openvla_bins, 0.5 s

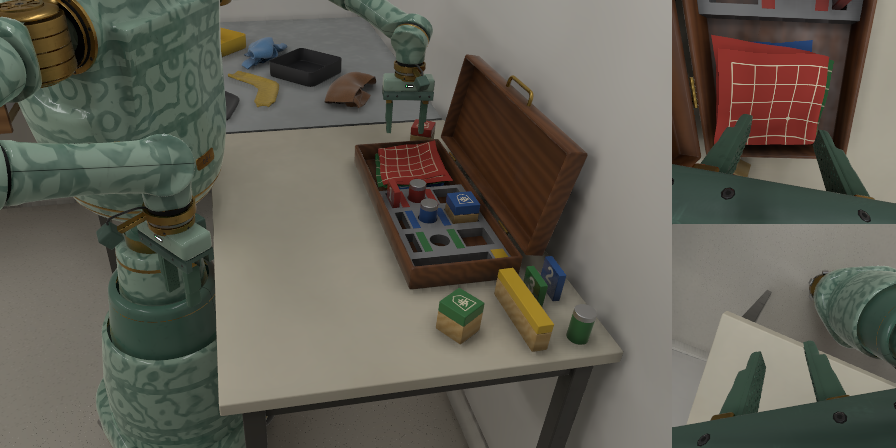R -226 97 907, -2 82 57, -75 -39 54, 40. L 159 -223 1425, -1 85 52, -100 -2 0, 63. Base. Camera 1537, 1 -83 -56

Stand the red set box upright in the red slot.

128 128 128 128 128 128 92 136 86 191 117 162 152 169 128 128 128
